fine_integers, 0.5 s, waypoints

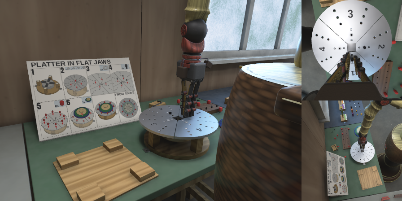R 462 -20 935, 0 0 -100, 99 12 0, 13. Camera -98 412 1202, 85 -43 -32, -44 -90 3
46227,-2038,93524,-20795,-23545,4,1342

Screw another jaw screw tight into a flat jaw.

46991,-3530,93531,-20781,-23478,3,1293
